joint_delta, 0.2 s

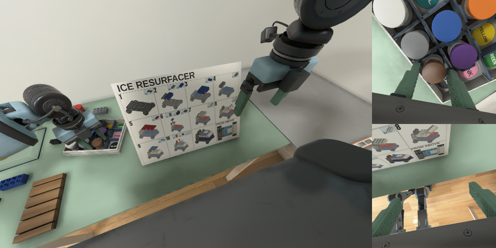R joints 16 131 29 131 126 -72 51, 366 -280 244, 0 0 -100, 0 -100 0, 110. L joints 110 43 -83 97 -99 90 -98, 541 229 50, 0 0 -100, 48 -88 0, 45. Torso joints 344. Base. Camera 205 -24 476, 57 -20 -80, -33 -95 0

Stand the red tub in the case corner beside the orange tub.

L510506507508510513501500 B500500500
